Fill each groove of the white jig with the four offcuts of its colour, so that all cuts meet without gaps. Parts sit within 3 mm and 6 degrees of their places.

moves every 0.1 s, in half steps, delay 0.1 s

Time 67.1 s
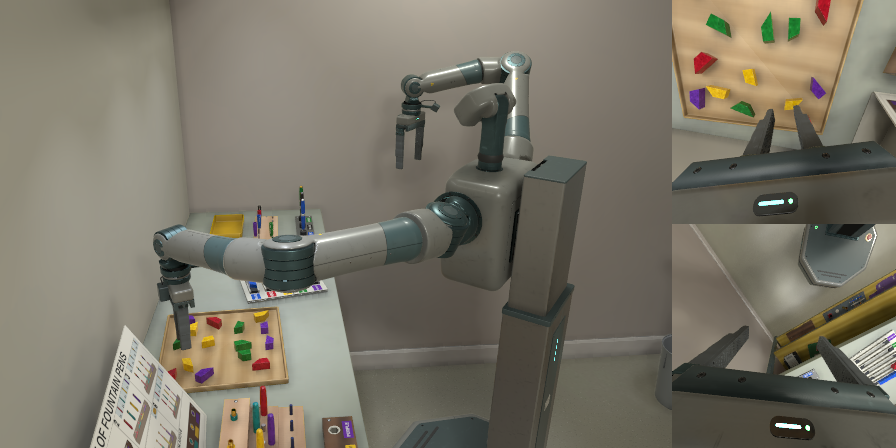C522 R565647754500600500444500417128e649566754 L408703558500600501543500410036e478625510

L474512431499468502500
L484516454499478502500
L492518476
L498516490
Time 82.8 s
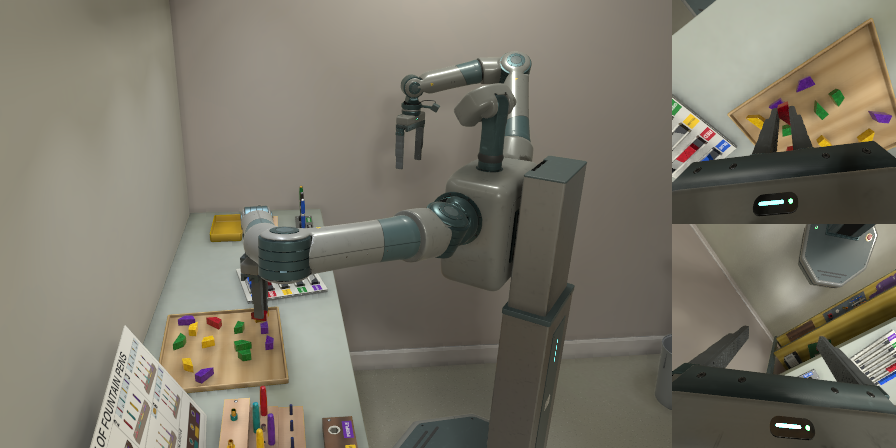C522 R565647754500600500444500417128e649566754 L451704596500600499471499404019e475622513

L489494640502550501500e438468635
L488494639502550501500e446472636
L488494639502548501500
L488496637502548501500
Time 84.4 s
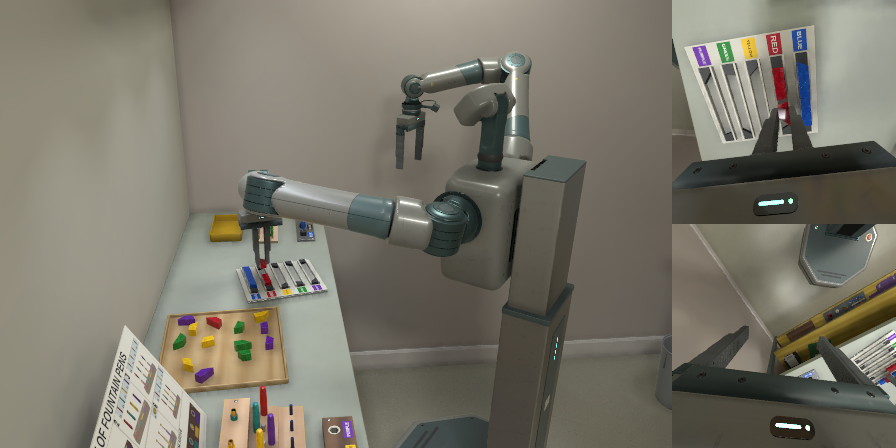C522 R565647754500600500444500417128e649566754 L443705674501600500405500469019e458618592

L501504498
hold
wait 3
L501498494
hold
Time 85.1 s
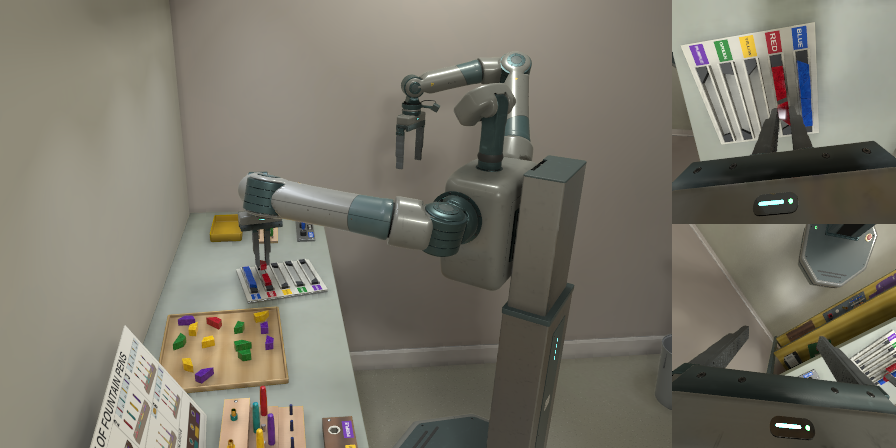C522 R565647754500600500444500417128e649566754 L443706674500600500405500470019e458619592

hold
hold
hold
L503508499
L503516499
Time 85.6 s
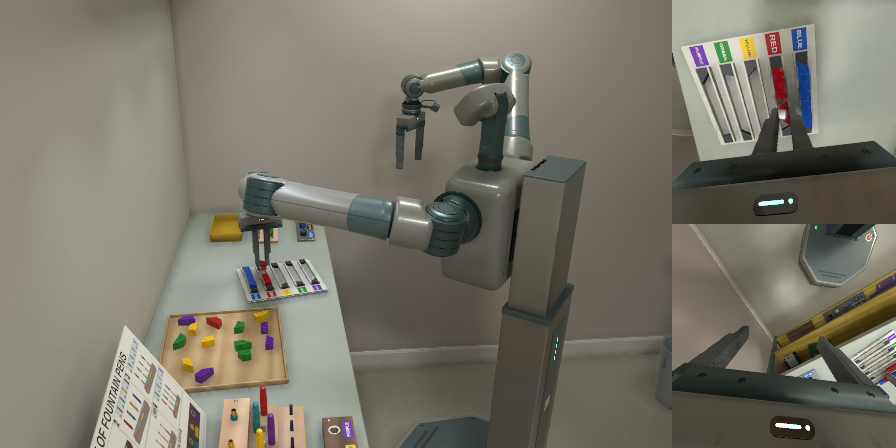C522 R565647754500600500444500417128e649566754 L443706673500600500405500469019e458619592

L504526497
L502528496
L502528496500502500500
L502524496
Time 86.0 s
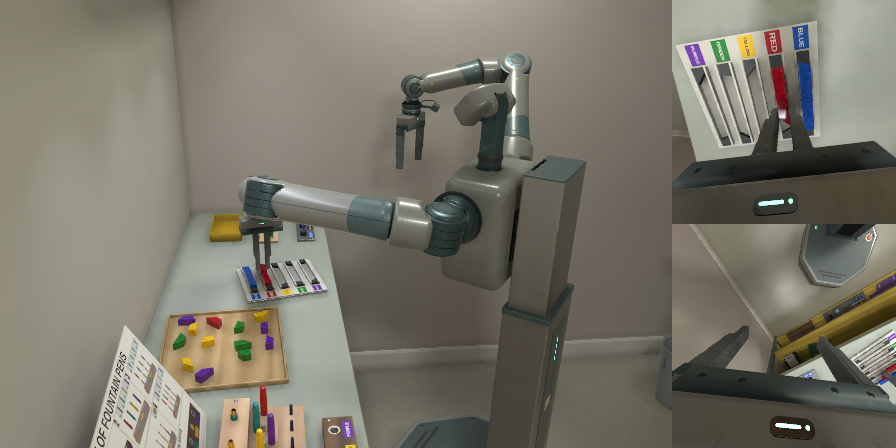C522 R565647754500600500444500417128e649566754 L443710674500600500405500469019e458621592

L502518496
L501512494
hold
L501502494
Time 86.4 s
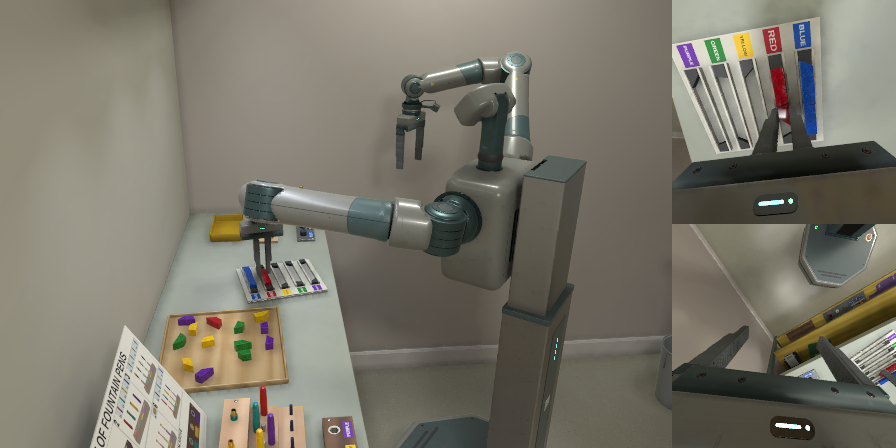C522 R565647754500600500444500417128e649566754 L443713673500600500405500470019e458623592

hold
L500500496499500502500
hold
hold
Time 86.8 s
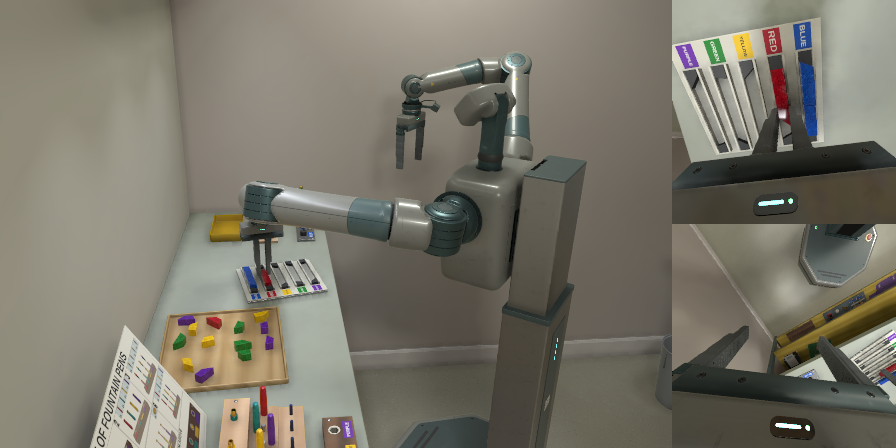C522 R565647754500600500444500417128e649566754 L443714673500600500405500470019e458624592

L499500497500500500517
hold
hold
hold
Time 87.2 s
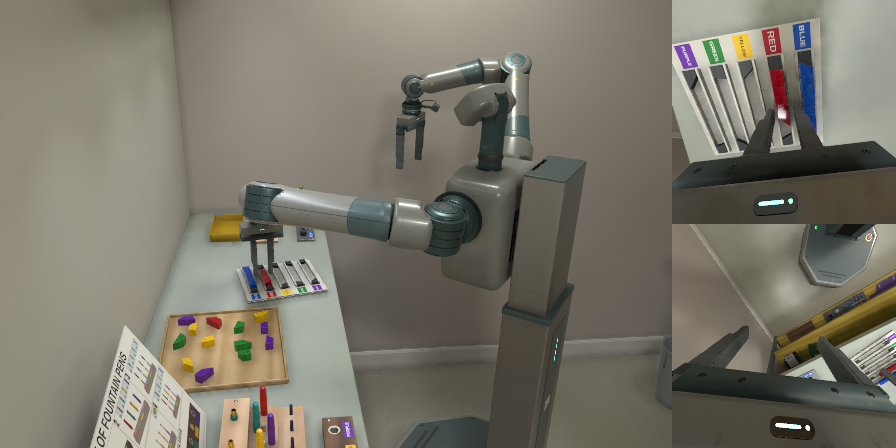C522 R565647754500600500444500417128e649566754 L443714673500600500405500470036e458624592

L504486497
L504468497
L499454488500498500500
L492450471500494500500
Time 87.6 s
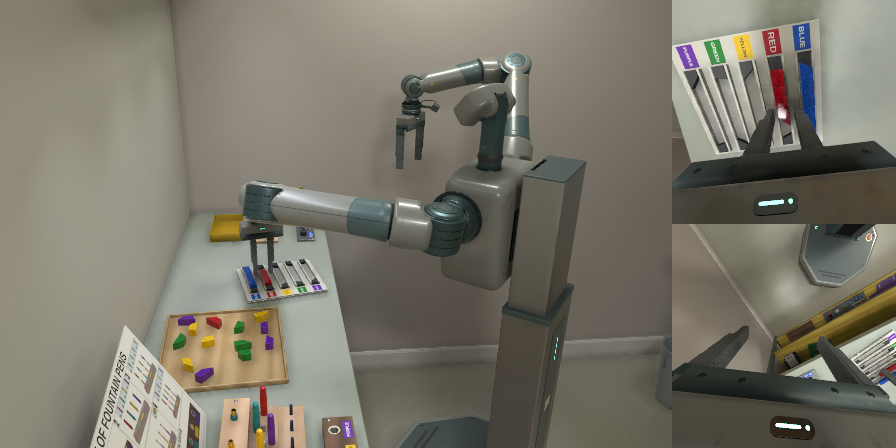C522 R565647754500600500444500417128e649566754 L443712673500600500405500470036e458623591

L481458444500486500500
L473468415500480500500e496478427
L464478391500474500500e497482407
L459484375500470500500e499488393
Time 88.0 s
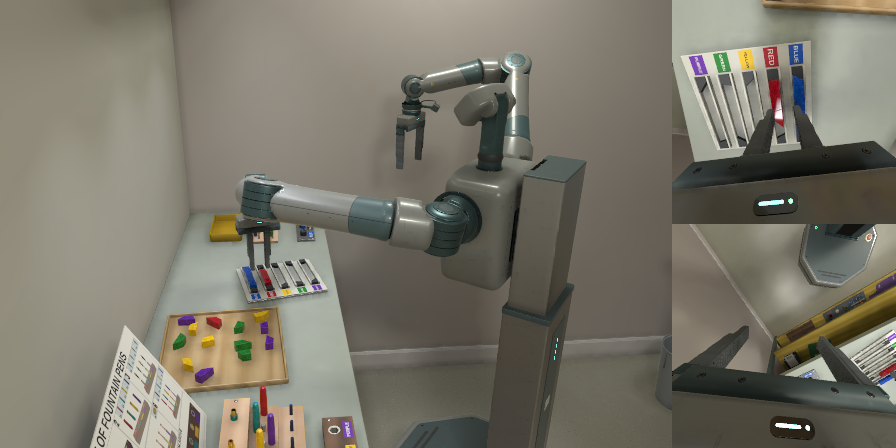C522 R565647755500600500444500417128e649566754 L441705665500600500407500464036e457619584

L457490365500468500500e502498387
L456494363500468500500e507502385
L456494363500468500500e512504390
L456494363498468499500e517504393
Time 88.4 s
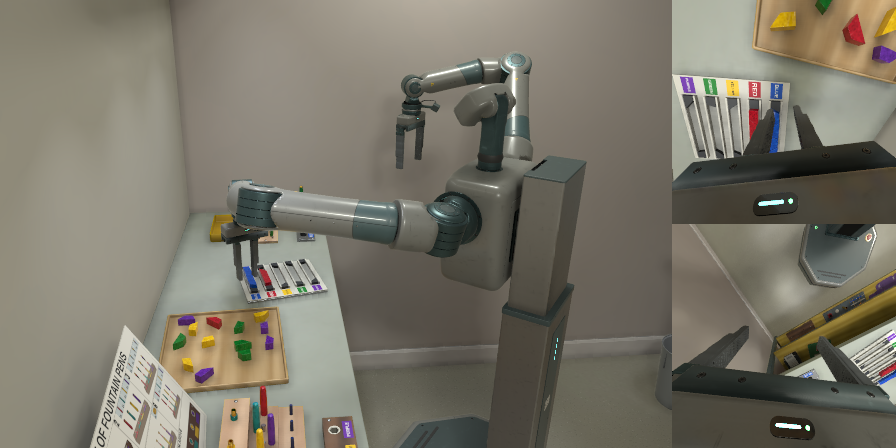C522 R565647754500600500444500417128e649566754 L434703647500600500413500450036e458617564

L458496363498468499500e521510394
L456496363498468499500e523508402
L459500371500470500500
L463502386500472500500
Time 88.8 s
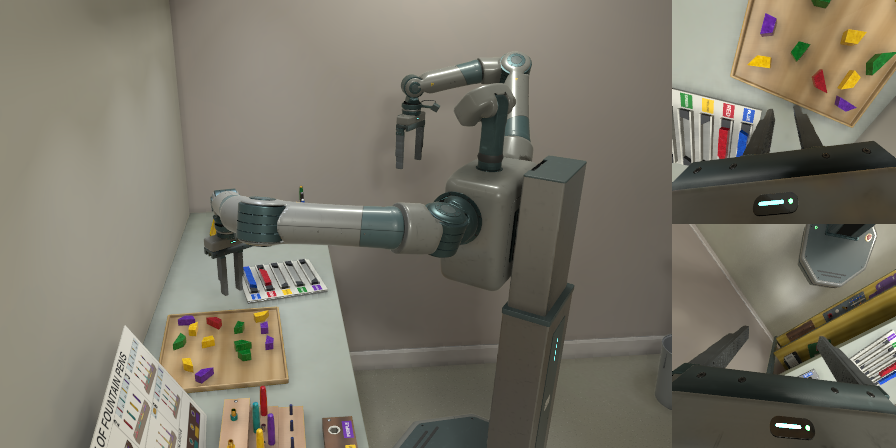C522 R565647754500600500444500417128e649566754 L427703624500600500424500435036e461618545

L473510409500478500500
L480518437497484501500
L490524462
L495522482
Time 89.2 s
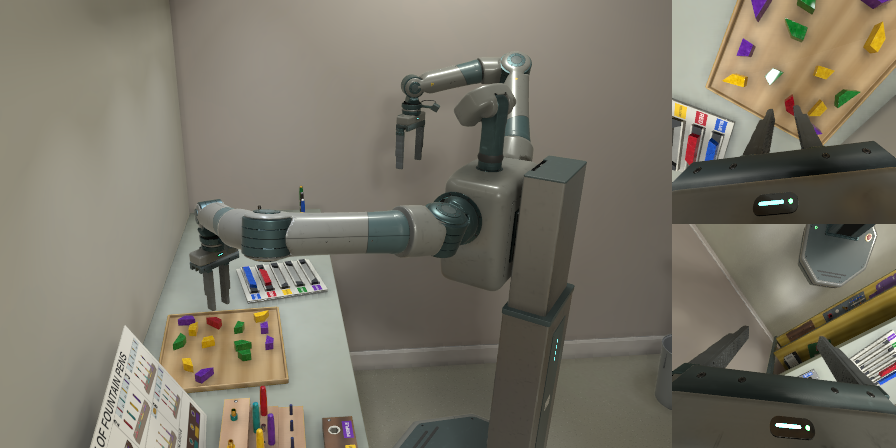C522 R565647754500600500444500417128e649566754 L421704605500600501435501424036e465620533

L499516493
hold
hold
hold
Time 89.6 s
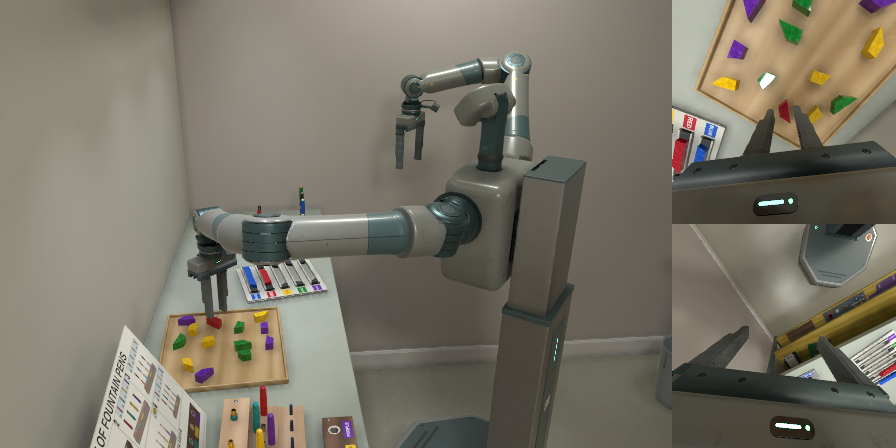C522 R565647754500600500444500417128e649566754 L419708602500600499437500422036e465622532

hold
hold
L504498502
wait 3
L502512501
L502526501
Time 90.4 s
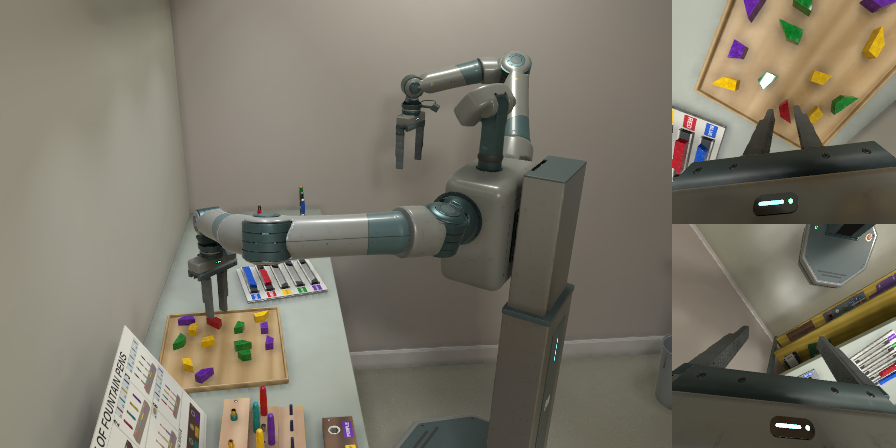C522 R565647754500600500444500417128e649566754 L419708602500600499437499422036e465622533

L500538500
L500538500
L500526500
L503514499
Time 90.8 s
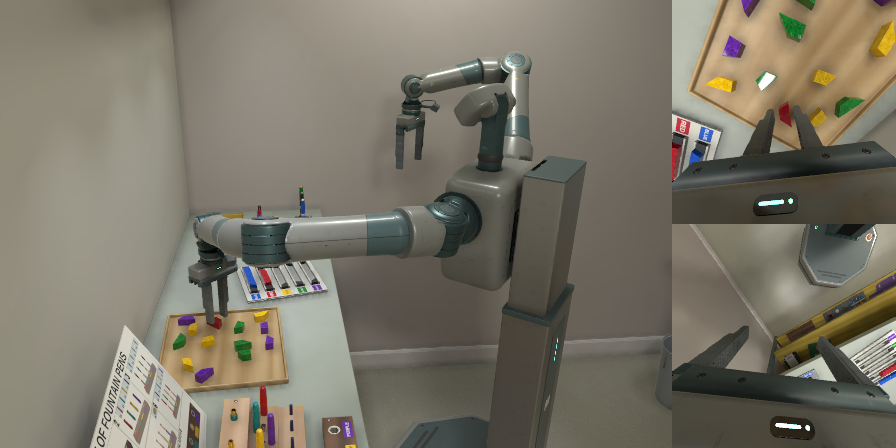C522 R565647754500600500444500417128e649566754 L419713602500600499437499422036e464624534

hold
L503500499
hold
L502498501502500501464
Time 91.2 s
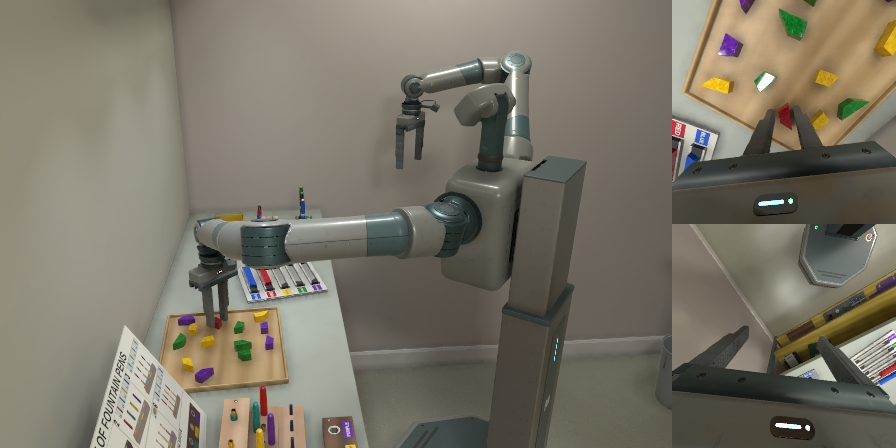C522 R565647754500600500444500417128e649566754 L419715602500600499437499422036e464625534

hold
L503498499
hold
hold
